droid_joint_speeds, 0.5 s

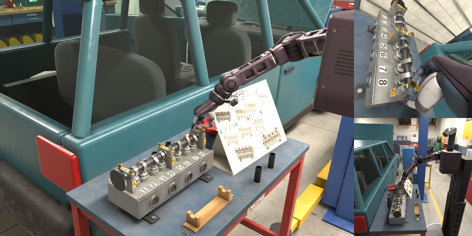R joints 71 37 -106 79 87 -23 -12, 541 -95 982, 1 1 -100, 60 80 1, 4, tips 14 26 90, 16 48 92, 6 37 56, -8 35 50, -18 34 45. Torso joints 877. Base. Camera -116 878 1559, 57 -71 -41, -78 -63 2

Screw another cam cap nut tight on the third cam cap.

[0.00, -0.03, -0.09, 0.02, -0.44, 0.07, 0.62, 0.99, 0.000, 0.000, 0.000, 0.000, 0.000, 0.000, 0.000, 0.000, 0.000, 0.000, 0.000, 0.000, 0.000, 0.000, 0.000, 0.002, 0.000, 0.000, 0.000]
